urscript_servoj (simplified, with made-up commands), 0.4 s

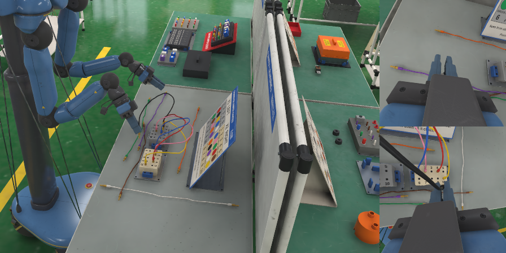R joints -5 -5 138 -17 -99 -15, 464 -248 192, 55 -24 -80, 11 -93 35, 9. L joints 8 -21 128 8 -53 -10, 481 249 128, 82 0 -58, 0 -100 0, 12. Torso joints 686. Base. Camera 776 -1648 1189, -6 83 -56, 99 11 6
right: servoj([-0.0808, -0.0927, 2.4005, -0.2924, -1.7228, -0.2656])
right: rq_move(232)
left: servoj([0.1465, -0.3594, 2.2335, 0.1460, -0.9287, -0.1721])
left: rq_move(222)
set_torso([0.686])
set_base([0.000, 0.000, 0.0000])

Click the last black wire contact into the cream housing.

right: servoj([-0.0479, -0.2769, 2.2720, -0.1150, -1.2654, -0.0229])
right: rq_move(255)
set_base([0.000, 0.000, 0.0001])
